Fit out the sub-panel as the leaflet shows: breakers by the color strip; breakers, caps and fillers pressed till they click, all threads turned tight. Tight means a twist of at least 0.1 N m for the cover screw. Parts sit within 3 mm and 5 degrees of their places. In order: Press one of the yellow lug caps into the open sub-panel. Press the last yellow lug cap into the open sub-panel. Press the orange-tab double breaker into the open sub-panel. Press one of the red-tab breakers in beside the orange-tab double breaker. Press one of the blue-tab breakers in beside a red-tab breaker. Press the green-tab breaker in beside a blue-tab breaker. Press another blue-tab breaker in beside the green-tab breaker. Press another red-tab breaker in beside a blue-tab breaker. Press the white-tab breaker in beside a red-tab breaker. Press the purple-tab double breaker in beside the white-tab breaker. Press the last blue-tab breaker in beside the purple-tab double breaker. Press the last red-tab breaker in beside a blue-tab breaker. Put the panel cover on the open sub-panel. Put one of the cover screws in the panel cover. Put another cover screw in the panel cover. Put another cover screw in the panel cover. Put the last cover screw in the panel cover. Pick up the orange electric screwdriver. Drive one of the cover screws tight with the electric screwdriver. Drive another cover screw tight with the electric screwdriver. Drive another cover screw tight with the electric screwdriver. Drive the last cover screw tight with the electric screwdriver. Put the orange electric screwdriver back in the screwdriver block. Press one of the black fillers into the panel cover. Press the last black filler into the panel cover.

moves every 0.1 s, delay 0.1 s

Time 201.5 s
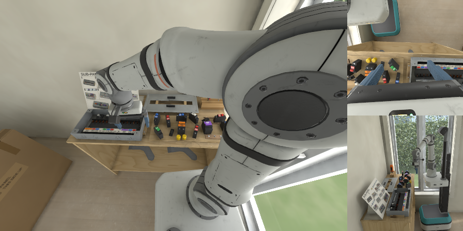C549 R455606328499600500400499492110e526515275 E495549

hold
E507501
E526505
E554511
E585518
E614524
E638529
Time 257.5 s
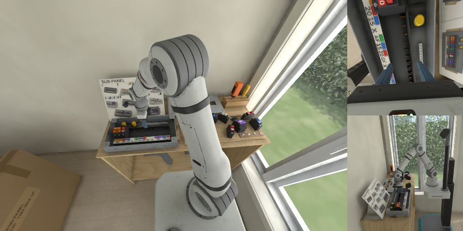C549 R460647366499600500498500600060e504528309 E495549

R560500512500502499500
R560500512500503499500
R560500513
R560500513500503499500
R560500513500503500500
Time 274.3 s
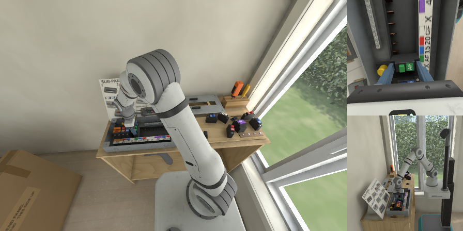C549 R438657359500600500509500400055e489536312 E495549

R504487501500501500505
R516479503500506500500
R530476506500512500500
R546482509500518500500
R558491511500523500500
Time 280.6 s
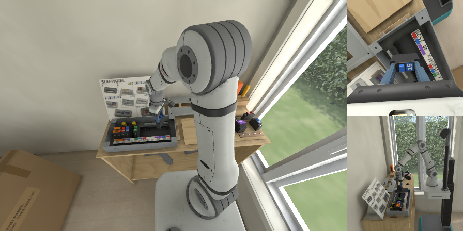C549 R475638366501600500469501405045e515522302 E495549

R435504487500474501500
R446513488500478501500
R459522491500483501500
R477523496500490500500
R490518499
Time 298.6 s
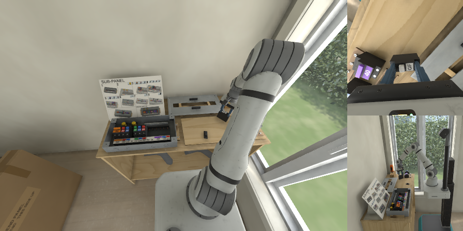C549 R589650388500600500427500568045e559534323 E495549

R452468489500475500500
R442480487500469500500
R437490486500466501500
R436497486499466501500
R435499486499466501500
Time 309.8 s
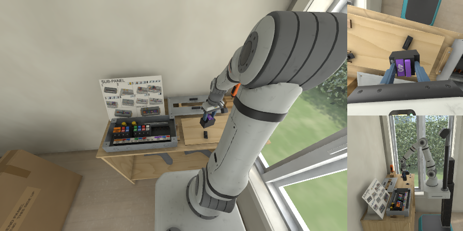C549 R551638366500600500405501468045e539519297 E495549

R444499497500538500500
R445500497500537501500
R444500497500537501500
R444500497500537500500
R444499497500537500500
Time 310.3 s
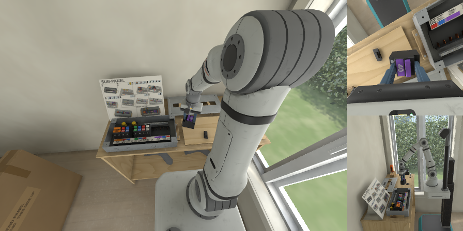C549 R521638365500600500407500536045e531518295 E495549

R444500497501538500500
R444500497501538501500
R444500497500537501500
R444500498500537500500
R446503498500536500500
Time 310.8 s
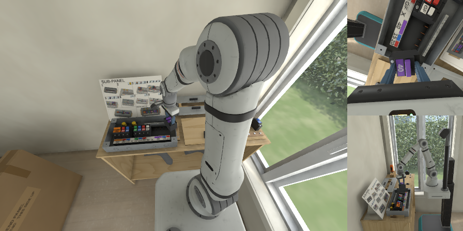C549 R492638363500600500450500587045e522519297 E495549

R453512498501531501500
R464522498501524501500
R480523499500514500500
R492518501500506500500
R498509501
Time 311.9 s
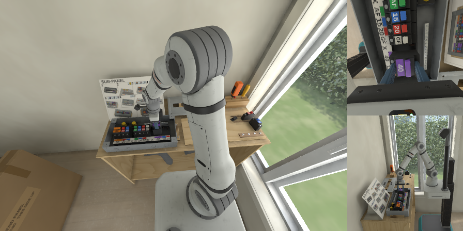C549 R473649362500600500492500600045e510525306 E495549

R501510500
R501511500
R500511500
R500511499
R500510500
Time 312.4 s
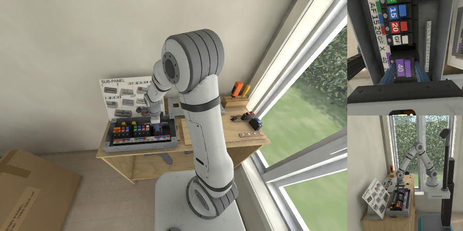C549 R474655362500600500492500600045e508527309 E495549

R500508500
R500508500
R500511500
R500513500
R500513501
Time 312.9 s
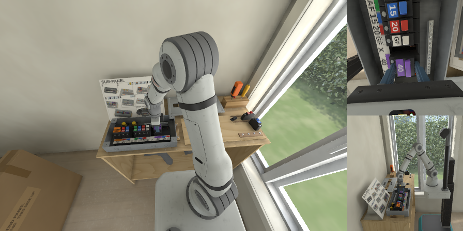C549 R473657363500600501492499600046e506528312 E495549

hold
hold
R500506501499500500510
R500500501
R500498501500500500500
R500498501
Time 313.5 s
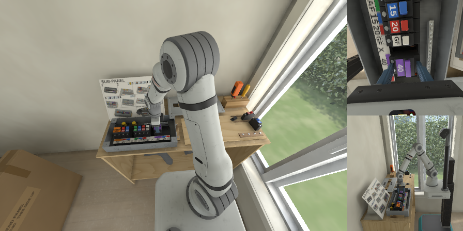C549 R474657362500600500491500600056e507528311 E495549

R501493499
R504487500500500500504
R515480501
R528477502500499500500
R545482503
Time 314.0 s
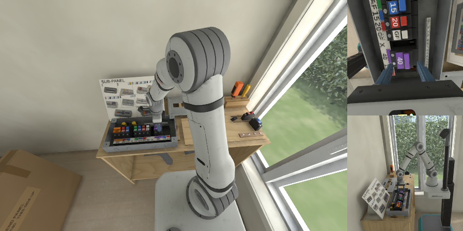C549 R478651363500600500491500600060e510525308 E495549

R557491504500498500500
R563497505500498500500
R564499504500498500500
R564500504500498499500
R564500504500498499500
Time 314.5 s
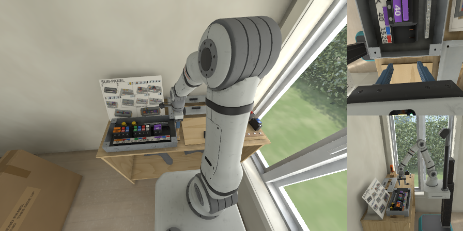C549 R508647365499600500488500599060e524521302 E495549

R564500505500498499500
R564500505500498499500
R564501505500498499500
R564501505500497499500
R565500505
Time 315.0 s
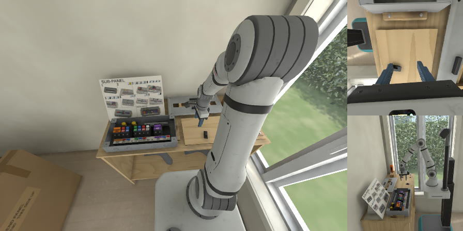C549 R542647367499600500484500599060e536520302 E495549

R565500506500498499500
R565500506500498499500
R565501506500498499500
R565500505500498499500
R564500505500498499500
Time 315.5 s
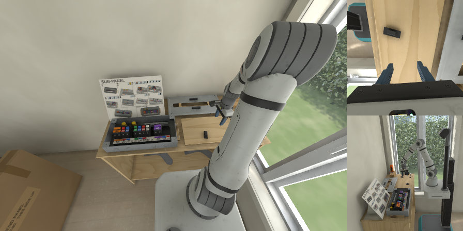C549 R580647370499600500480499598060e552524308 E495549

R565500506500498499500
R565500506500497500500
R565500506
R565501506500498499500
R565501506500498499500
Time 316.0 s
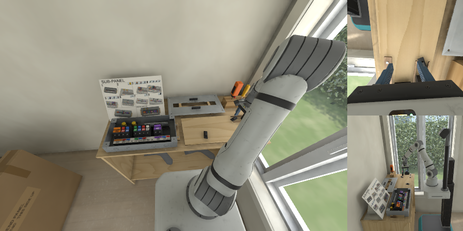C549 R610647372499600500477499597060e565530312 E495549

R563500506500498499500
R557500505500498499500
R547500504
R532500503
R520500502500499499500
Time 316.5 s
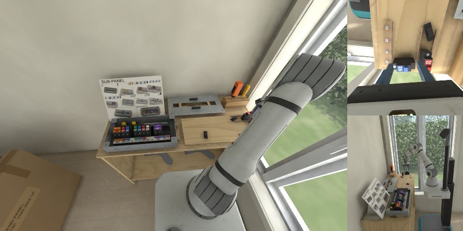C549 R639647374500600500474500597060e581540317 E495549

R509500500
R503500500500500500500
hold
hold
R501504500500502500495
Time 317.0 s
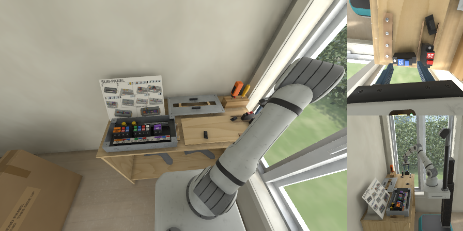C549 R643647374500600500473500596060e584543317 E495549

R503509500500504500500
R504516500500504500500
R504521500500504500500
R502521499
R501517499
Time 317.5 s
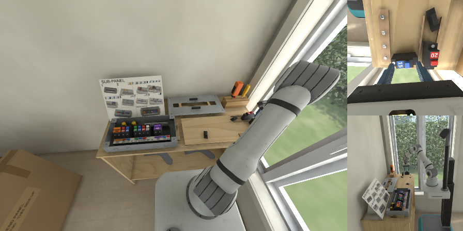C549 R645656374500600500479500598055e587547320 E495549

R500509500
hold
hold
R500500500500500500478
hold
hold
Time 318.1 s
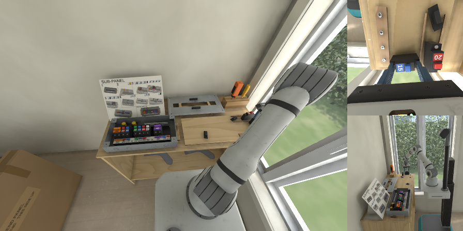C549 R645658374500600500479500598052e588547320 E495549

hold
hold
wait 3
R500495500
R498487500
R492474499
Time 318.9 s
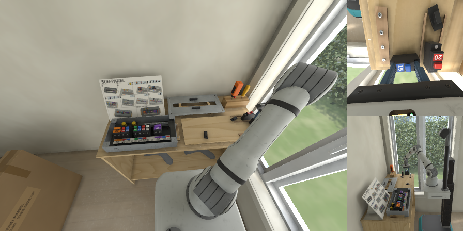C549 R645657374500600500479500598045e588547320 E495549

R482465498
R466464497500501500500
R451469496
R441478495500502500500
R437486495
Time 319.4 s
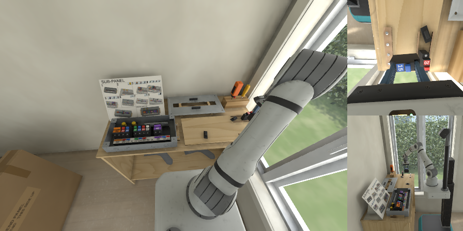C549 R628640373500600500480500598045e571532312 E495549

R436493495
R435497495499501501500
R435500495499502501500
R435500495500502500500
R436500495
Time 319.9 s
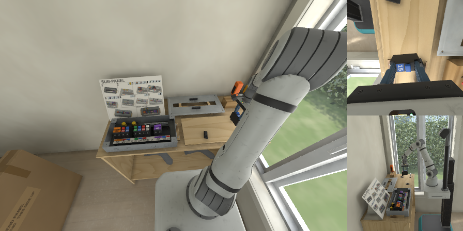C549 R594638371500600500483500599045e554523305 E495549

R436500494500501501500
R436500494500502501500
R436500495
R435500495
R435500496500501501500
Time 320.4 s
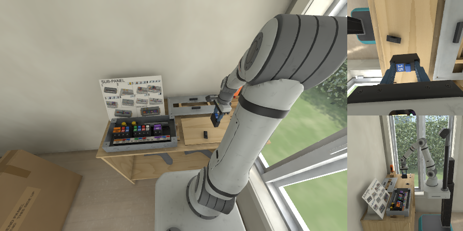C549 R564638368501600500486500599045e543520299 E495549

R436500496500502501500
R436499496
R436500495500501500500
R436500496500501500500
R435500496500502501500
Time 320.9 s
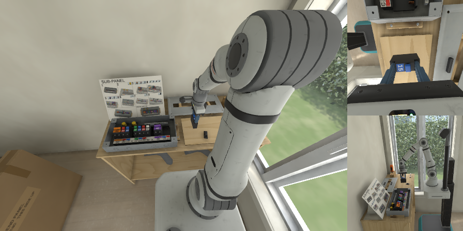C549 R529638366501600500488500599045e533518295 E495549

R435500496
R436502496500501501500
R438506497500501501500
R448514497
R462521498499501501500
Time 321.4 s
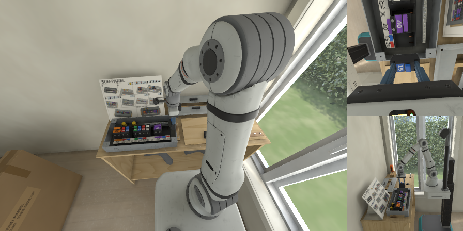C549 R496639364501600501490500600045e522519298 E495549

R479521499
R491516501
R498508500
R499503500
hold
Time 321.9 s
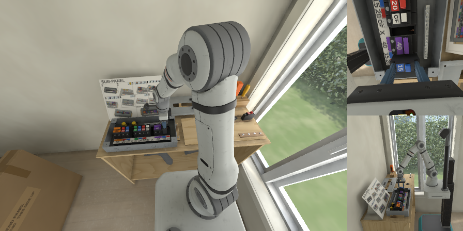C549 R485648363500600500491500600045e516523305 E495549

hold
R498502500
R496506500
R496510500
R498511500
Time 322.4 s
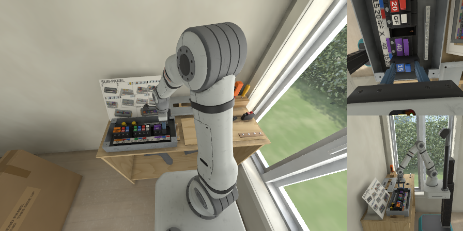C549 R484649363500600500491500600045e515523306 E495549

R500511500
R500511500
R500511500
R500511500
R500510500501500500500
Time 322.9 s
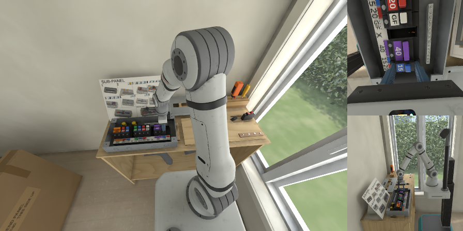C549 R483656363500600500491500600045e512526310 E495549

R500509500
R500510500
R499512501
R499513501
hold
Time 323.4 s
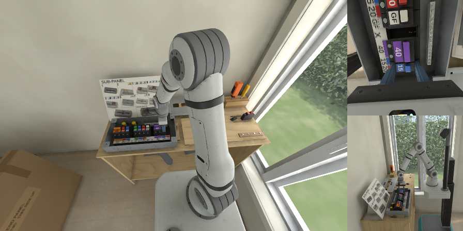C548 R483658364499600500491500600045e511527312 E495549

hold
R499506501499500499510
R499500501
R499499501
R500499500500500500500
R501499499
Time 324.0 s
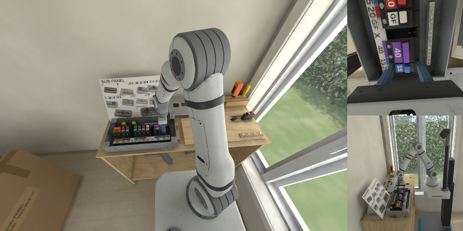C549 R483657363500600500491500600055e512526311 E495549

R500498500
R500494500
R502487500500501500505
R511478501500503500500
R523474505500506500500
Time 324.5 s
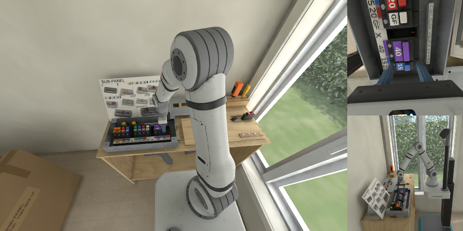C549 R484655363500600500492500600057e513525309 E495549

R541482508500511500500
R556493510500516500500
R563499512500518500500
R564500513500518500500
R564500512500518499500
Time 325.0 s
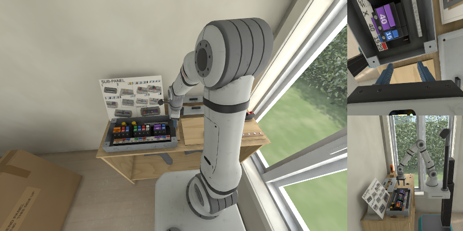C549 R506647367499600500514500599060e524521304 E495549

R564500512500518499500
R564500513500518499500
R564501513500518499500
R564500513500518499500
R564500513500518499500
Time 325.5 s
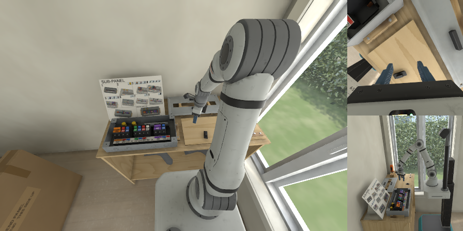C549 R540647374499600500545500589060e536522308 E495549

R565500513500518499500
R565501514500518499500
R565500514500518499500
R565500513500518499500
R565500513500518499500
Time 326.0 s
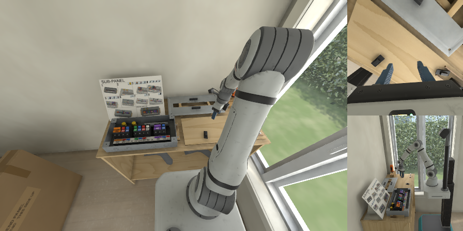C549 R574647380499600500571501570060e550527314 E495549

R565501514500518499500
R565501514500518499500
R565500513500518499500
R564500513500518499500
R563500513500517499500
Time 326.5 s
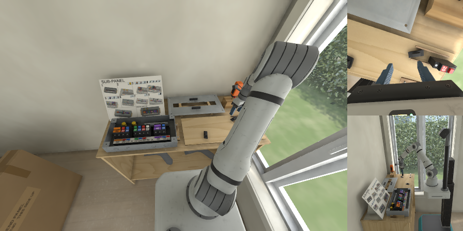C549 R609647386499600500590501543060e567536321 E495549

R556501512500516499500
R547500510500513499500
R533500507501509499500
R520500505501506499500
R509500502
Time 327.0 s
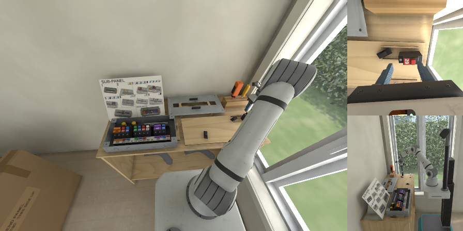C549 R635647392500600500598500519060e581548327 E495549

hold
hold
hold
R500505499500500500495
R501511498
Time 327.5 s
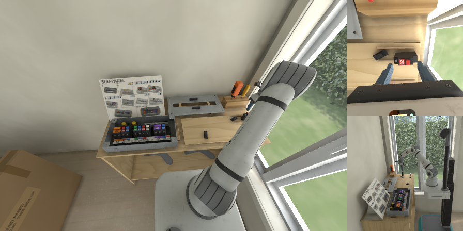C549 R638647392500600500599500516060e583549327 E495549

R501517497
R501520498
R501519499
R501514500
R500507500
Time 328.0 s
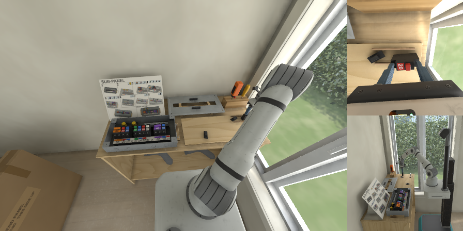C549 R638656391500600500599500516055e585552329 E495549

hold
hold
R500500500500501500478
hold
hold
hold
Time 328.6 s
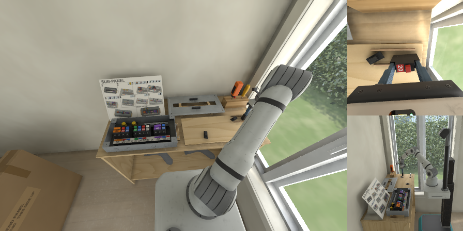C549 R638657391500600500599500515048e585553329 E495549

hold
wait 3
R499494500
R497486499500499500500
R491473498500497500500
R481463496500494500500
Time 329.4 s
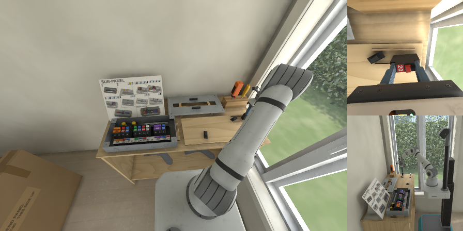C549 R638655391500600500599500516045e584551328 E495549

R465462493500490500500
R450469489500486500500
R440480488499482501500
R436489487499481501500
R435496487500481501500
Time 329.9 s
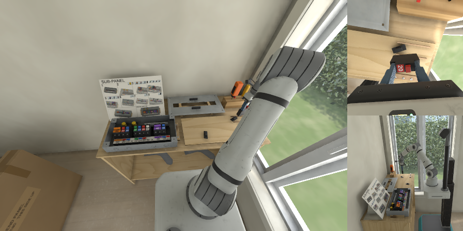C549 R618639387501600500593499536045e570536320 E495549

R434499486500481501500
R434500486500481500500
R435500487500481500500
R435500487500480501500
R435500487499480501500
